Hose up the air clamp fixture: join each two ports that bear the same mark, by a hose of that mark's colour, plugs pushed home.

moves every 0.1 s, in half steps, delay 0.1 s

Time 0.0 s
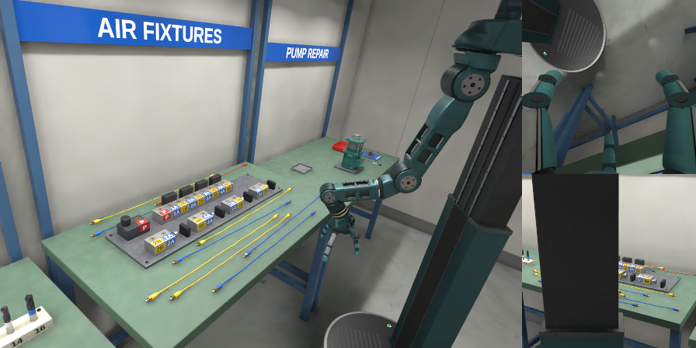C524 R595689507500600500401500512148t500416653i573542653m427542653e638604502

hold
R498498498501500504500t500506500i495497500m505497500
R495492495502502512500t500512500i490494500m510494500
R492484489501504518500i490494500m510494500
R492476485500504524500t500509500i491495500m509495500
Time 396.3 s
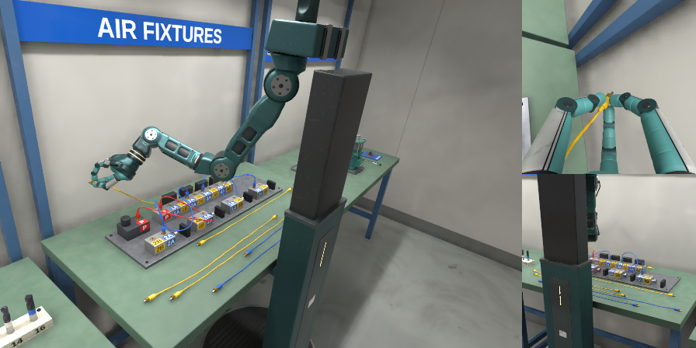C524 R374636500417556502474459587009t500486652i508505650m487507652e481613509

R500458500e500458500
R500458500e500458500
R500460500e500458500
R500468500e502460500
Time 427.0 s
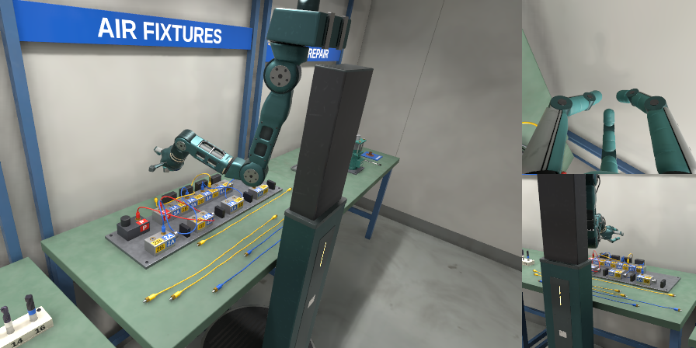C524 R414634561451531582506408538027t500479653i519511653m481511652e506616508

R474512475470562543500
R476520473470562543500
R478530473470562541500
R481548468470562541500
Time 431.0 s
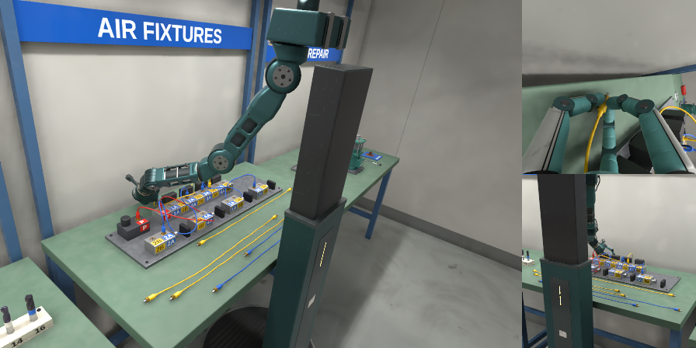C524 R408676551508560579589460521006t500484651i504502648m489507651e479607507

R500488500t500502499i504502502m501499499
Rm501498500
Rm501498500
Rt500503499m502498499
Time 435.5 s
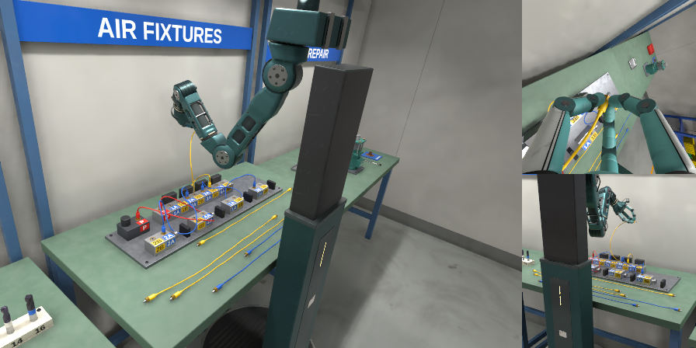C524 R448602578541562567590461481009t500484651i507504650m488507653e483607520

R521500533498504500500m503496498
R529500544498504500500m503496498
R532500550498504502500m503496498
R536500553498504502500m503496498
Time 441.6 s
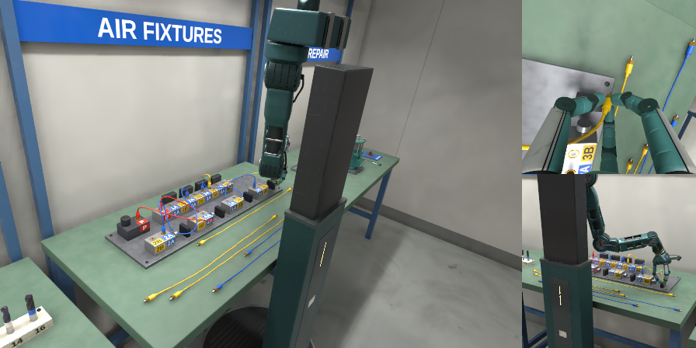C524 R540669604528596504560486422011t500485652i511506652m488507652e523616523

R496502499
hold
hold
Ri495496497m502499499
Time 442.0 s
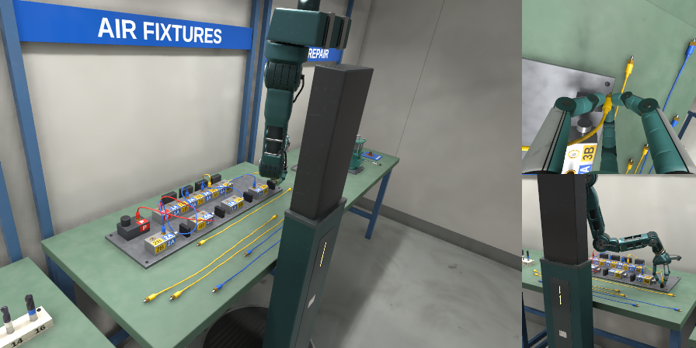C524 R540669604528596504560486421011t500485652i511506652m488507653e523616523

Rt500509495i484490489m513493492
Rt500520488i472483477m526485480
Rt501529480i463478463m536480467
Ri464479464m535481469
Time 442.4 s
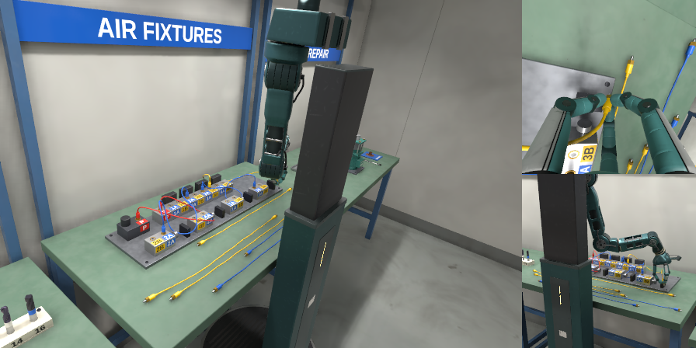C524 R540669604528596504560486421007t500487651i509505650m490506651e523616523

R496500499i465479465m534482470
R498498498t501527482i465479465m534482470
R504486499t501527482i465479465m534482470
R512470502t501527482i465479466m533483471
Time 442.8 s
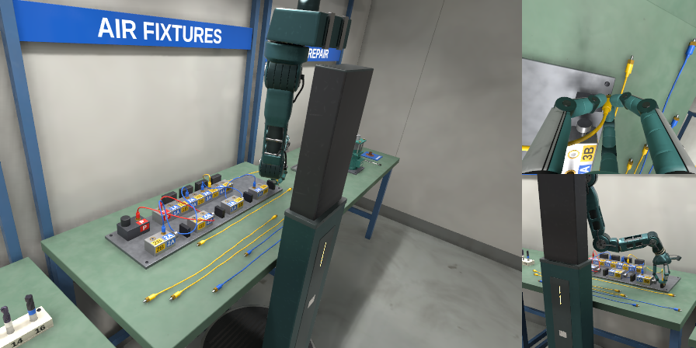C524 R540669604528596504560486422006t500487650i509505650m491505651e523616523

R515442506501498504500t501522487i471482474m528486479
R513414506499496506500t501519490i473483478m525488483
R497390505494486517500t501520489i473483477m526488482
R476378502490474530500t501523486i469481472m530486477
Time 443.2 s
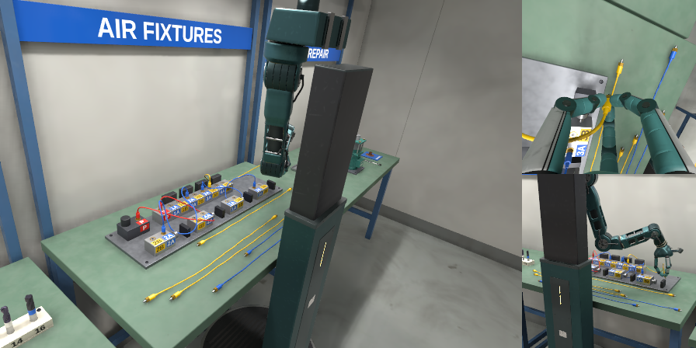C524 R542655605524597504563488423006t500486651i508505650m490506651e525615526

R449412483486466541500t501526483i467480468m533484473
R423468459480462545500t501528481i465479465m535483470
R413524442480468539500t501528481i465479464m535483470
R421560441484478529500t501528481i465478464m534483470
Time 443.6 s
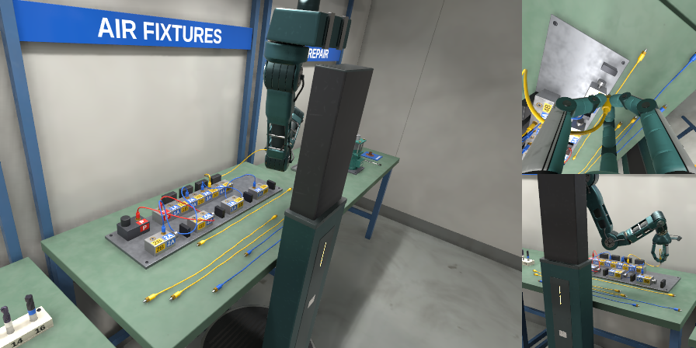C524 R530641599496600496581501441006t500487651i508505650m491505651e529612534

R440576452488488518500t501524484i468480469m531486475
R463572467494494511500t501519489i473483477m525490483
R481556483t501520488i472482475m526489482
R495542495i475486481m526485479
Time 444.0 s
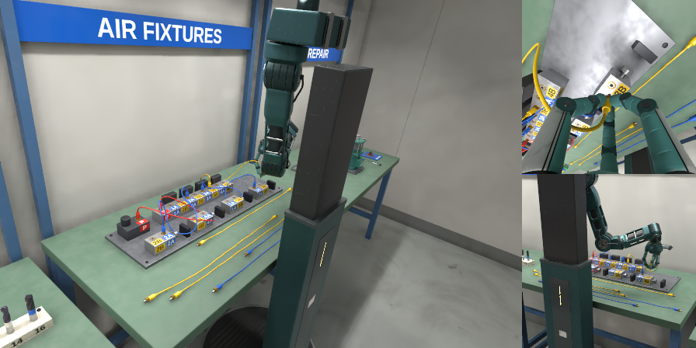C524 R519655590486598488585506448006t500487651i508505650m490506651e526615526

R500524500
R500512500t500520489
R500504500
hold
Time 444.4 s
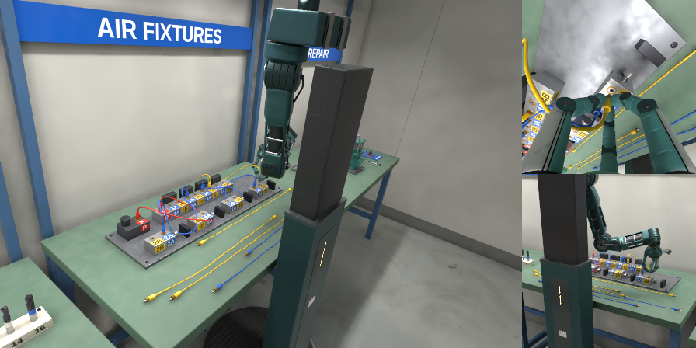C524 R519660590486598488585506448006t500487651i509505651m491505651e525615524

hold
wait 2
R502504500
R504510497
R502512498
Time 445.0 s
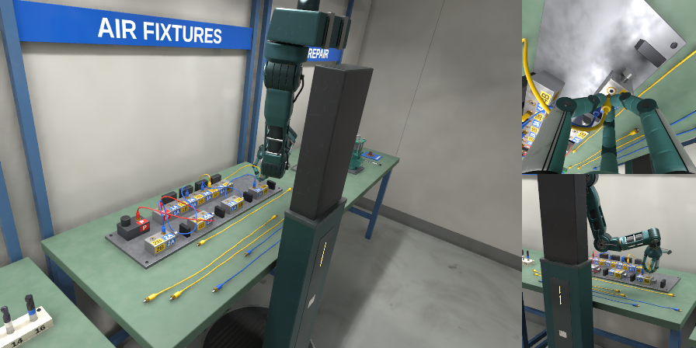C524 R519660590486598489585506448006t500486651i509505650m491505651e525615524

R500510500
R500508500
R500506500
R500506500
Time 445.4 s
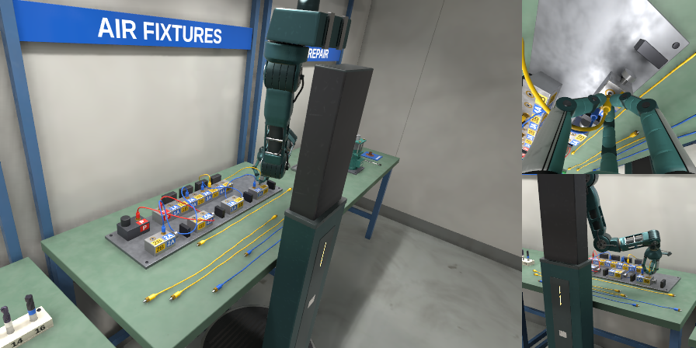C524 R519663590486598489585506448006t500487651i509505650m491505651e525615524

R500508498
R500508498
R500508498t500523486i471484477m529483476
R500506500498500500500t500526483i469482472m532481471
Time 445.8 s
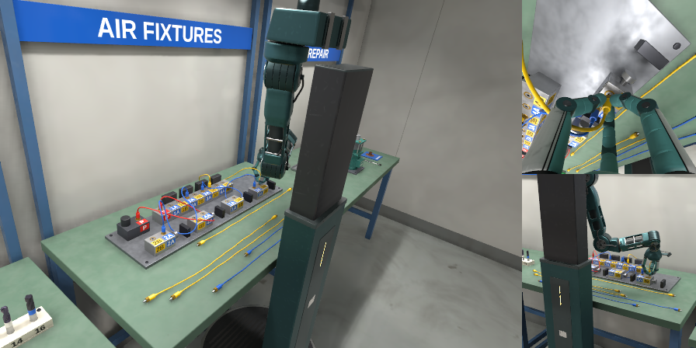C524 R519663590486598489585507448006t500487651i509505650m491505651e525615524

Rt500528481i466480468m535480467
hold
hold
R500510498
R500516498
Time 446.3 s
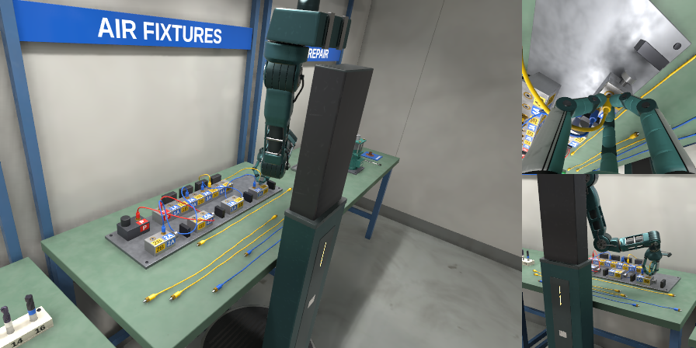C524 R519664590485598488585506448006t500487650i508505650m491505651e526615524

R500520498
R500524498
R500526498
R498528498
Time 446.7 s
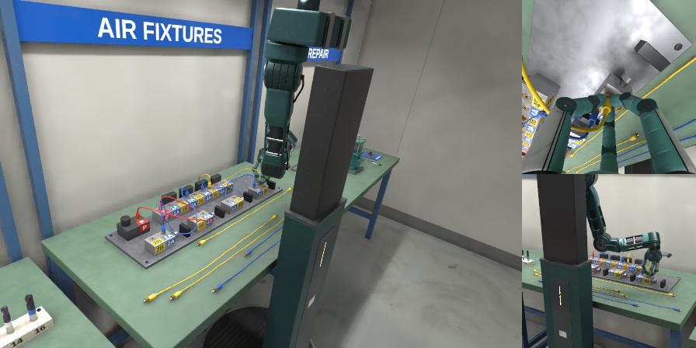C524 R519665590485598489585507448005t500487650i508505650m491505651e526615524

R500524498
R500524498
hold
hold
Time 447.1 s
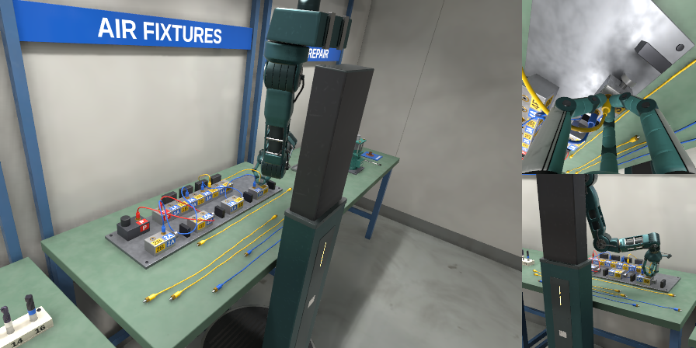C524 R519666590485598489585507448005t500487650i508505650m491505650e526615524

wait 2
R500516498
R499506496
R500502498
R500498498
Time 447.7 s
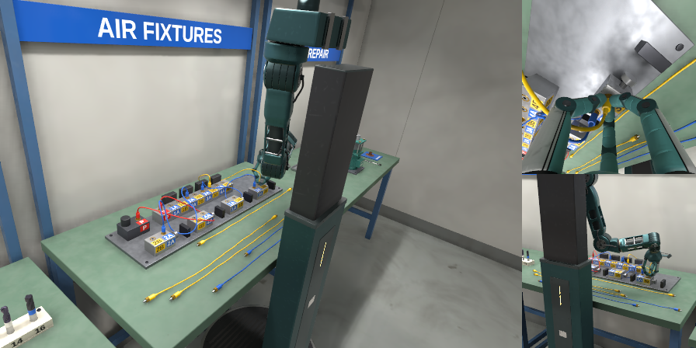C524 R519665590485598489585507448005t500487650i508505650m491505651e526615524

R500496498
Rt500526483i468482472m533481471
Rt500527483i468481471m533481470
R500498498t500528481i466480468m535480467
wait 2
Rt500526483i469482472m532482471
Rt500514492i482490487m518489486
Rt500500499i501500499m500500499
Rt500495502i508504502m493504502
Rt500495502i508505502m492505502
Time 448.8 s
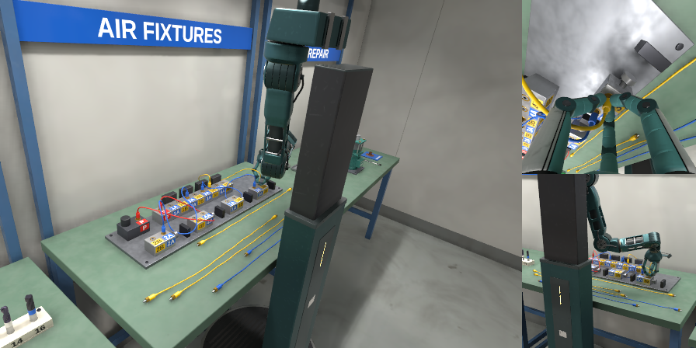C524 R519665590485598488585506448007t500486651i509505651m490506651e525615524

R500500500t500495502i508505502m492504502
Rt500498501i503502501m497502501
R500500502
R500488500t500498500i503502501m499501500
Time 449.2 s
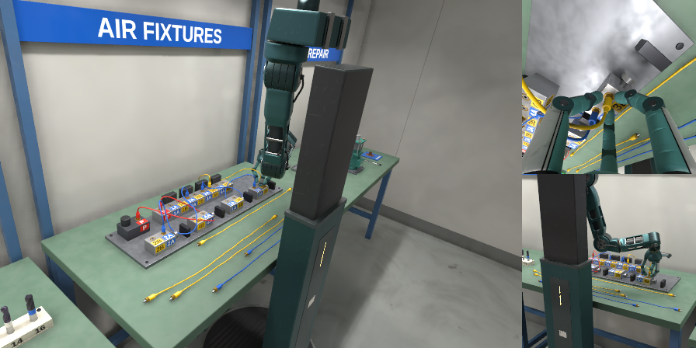C524 R519665590485598488585506448023t500480653i516510652m483510653e526615524

R500470500i504502501
R505444503i502501500
R515420508
R531402520512498496500
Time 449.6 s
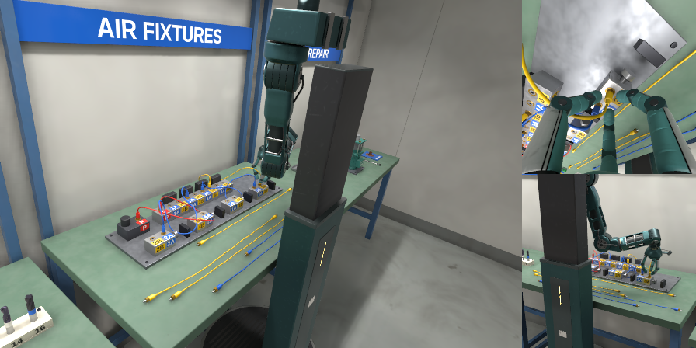C524 R519659590485598488585506448027t500479653i519511653m482511653e526615525

R548394535529492492500
R562414539546482483500
R574452534555470476500
R578488523556460470500
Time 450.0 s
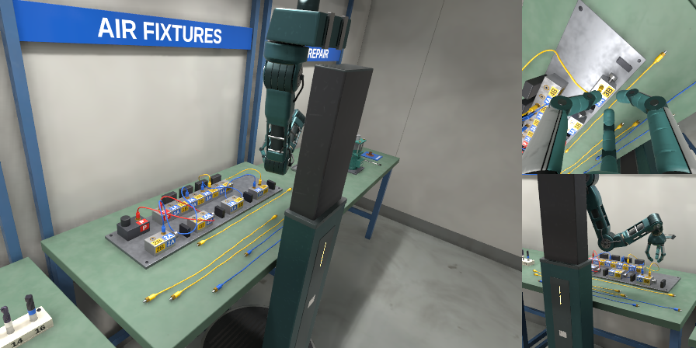C524 R529639597492599507589511455026t500478653i519511652m481511653e529613530

R577512517554454466500
R574528511549452462500
R570538508545454463500
R563548505541454464500
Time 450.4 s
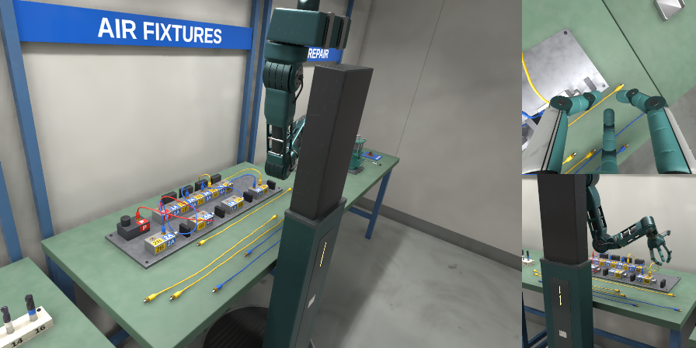C524 R545639602505590544599501487026t500478653i519511652m481511653e530615522

R555556504539456464500
R539570502537460464500
R520586501534466467500
R504590501525474474500
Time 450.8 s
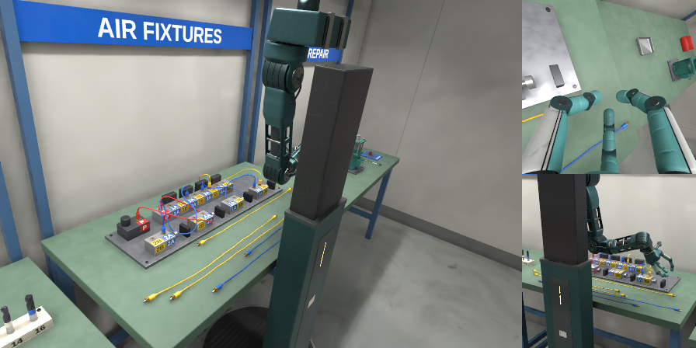C524 R557651604507571570596476515026t500478653i519511652m481511653e529616515

R497584505515482482500
R495566509506490489500
R497546508
R501526506
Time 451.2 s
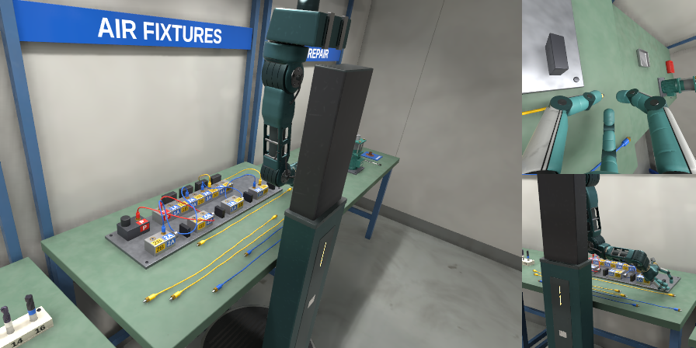C524 R557668605506561579589461524026t500478653i519511652m481511653e527617513

R501512504
R500504502
hold
hold
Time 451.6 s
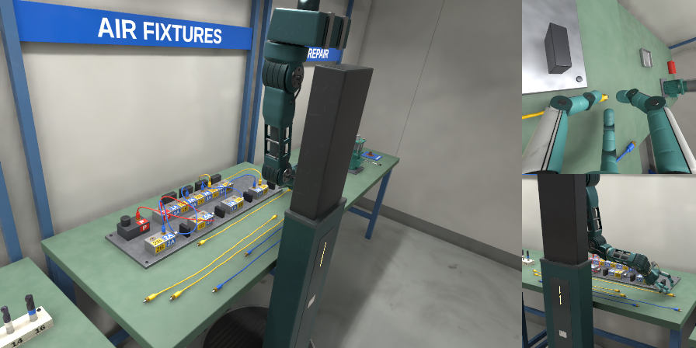C524 R557671606506561579589460524026t500478653i519511652m481511653e528617514

hold
R501508504502500500500
R501516510
R500520512
R502520512
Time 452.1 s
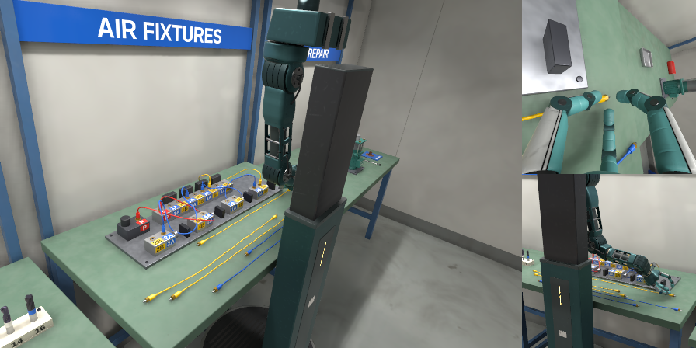C524 R557673607506560580589460524026t500478653i519511652m481511653e529616515

R501520508
R500518502500502500500
R504510497
R509504493
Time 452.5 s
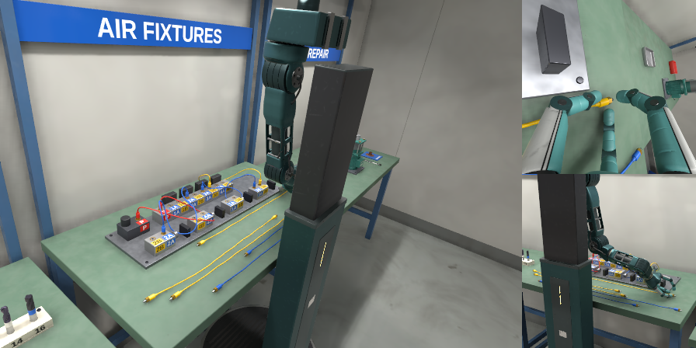C524 R557677609506560580589460523026t500478653i519511652m481511653e530616517

R515500490
R516500487
R516500487
R516500487
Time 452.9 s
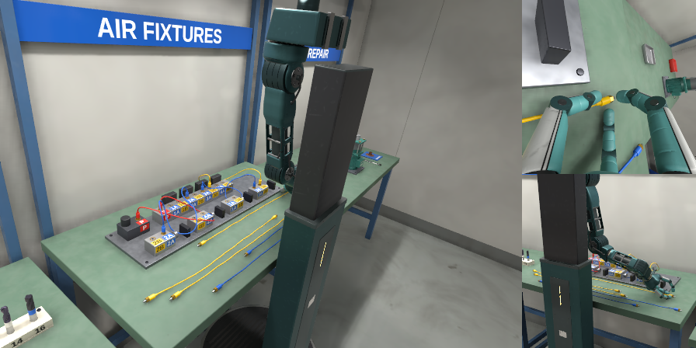C524 R560678607507560580589460523026t500478653i519511652m481511653e531616517

R518500487
R516498487
R507488493
R498476498
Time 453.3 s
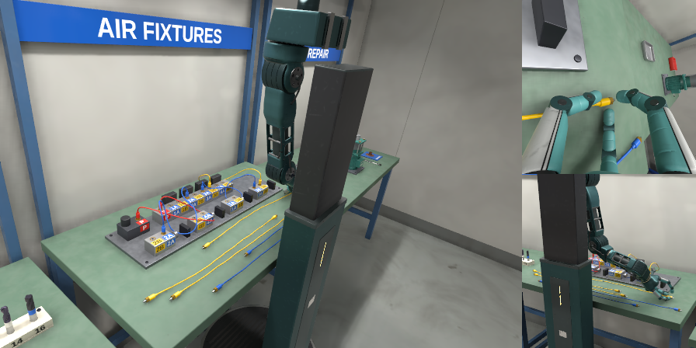C524 R564678604507560580589460523026t500478653i519511652m481511653e532616517

R495464493
R496462484
R498474486
hold
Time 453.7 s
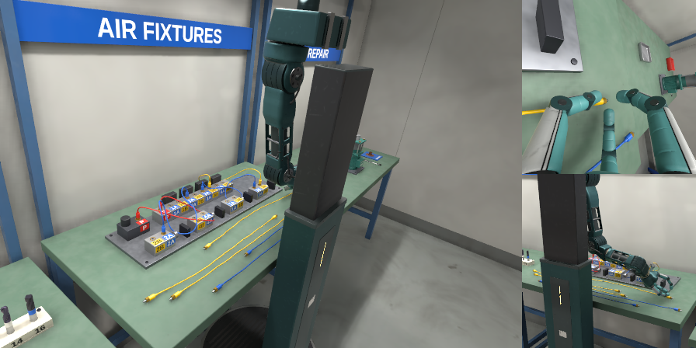C524 R563671602507560580589460523026t500478653i519511652m481511653e529616514

hold
hold
hold
hold
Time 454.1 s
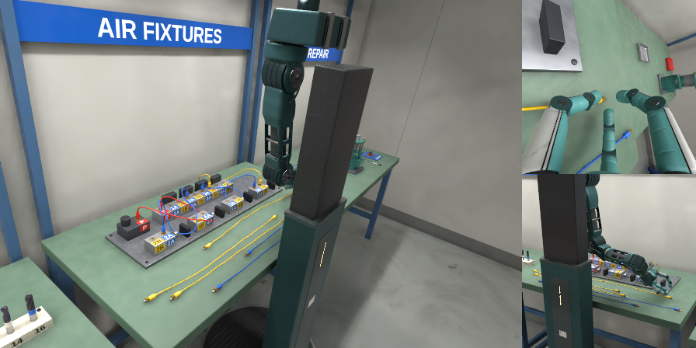C524 R563670602507560580589460523026t500478653i519511652m481511653e529617514

hold
R508478501500504500500
R516456502500510502500
R524434498502524502500
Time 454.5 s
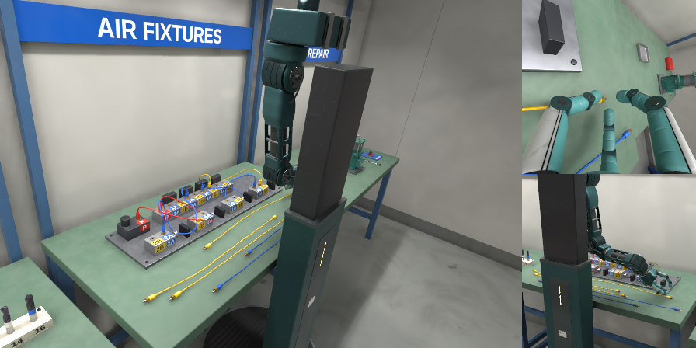C524 R564668602507560580589460522026t500478653i519511652m481511653e529617514

R523428495502540502500
R503450490504554501500
R476486485506560499500
R453530481506550497500
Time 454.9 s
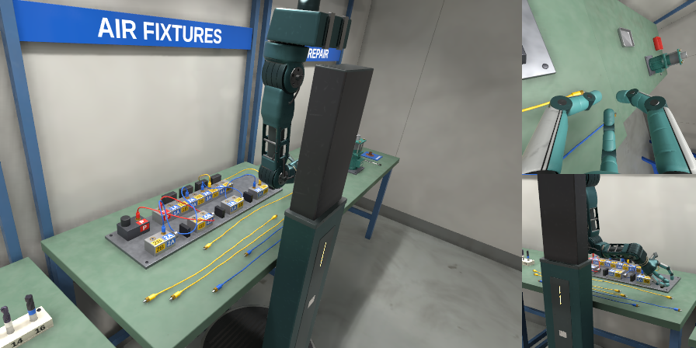C524 R568656601527559576592461498026t500478653i519511652m481511653e523617508

R445562484505532495500
R460574492503516495500
R482566499501508496500
R496546503
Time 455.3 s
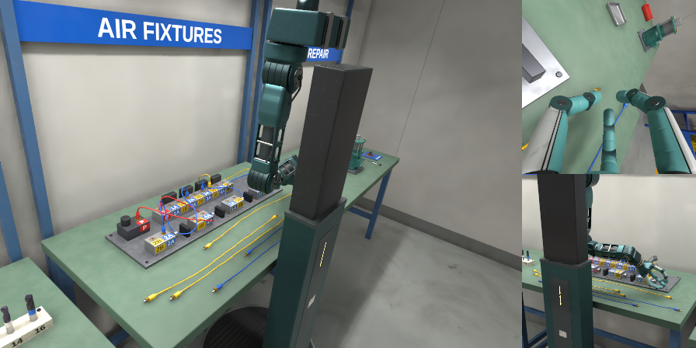C524 R559666597548556568587459472026t500478653i519511652m481511653e516617497

R501530506
R503516504
R502508502
hold
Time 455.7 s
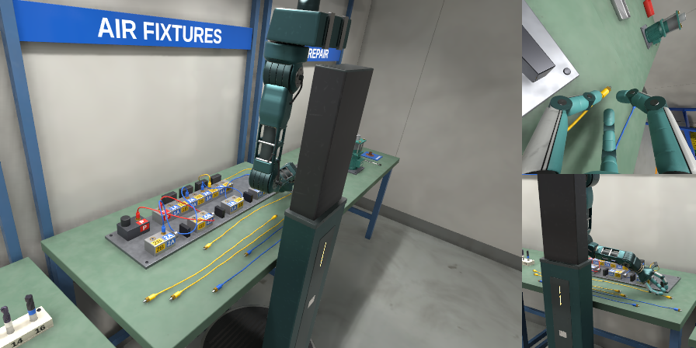C524 R559673598549555567586458471026t500478653i519511652m481511653e516617498

hold
hold
R508510515500502500500
R514520528500506502500
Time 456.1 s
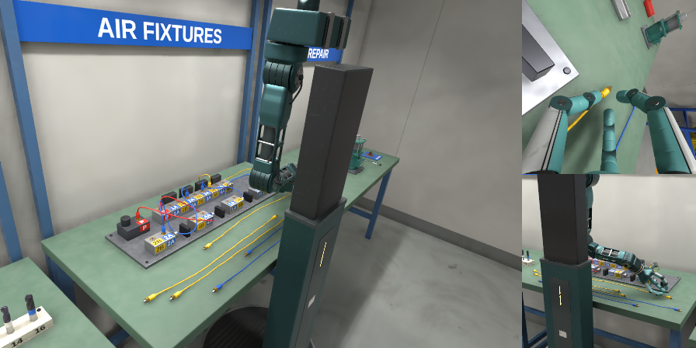C524 R559673598549555567586458471026t500478653i519511652m481511653e517617498

R517524530
R515522522
R512514512
R505508505t500504500i498499500m503498500
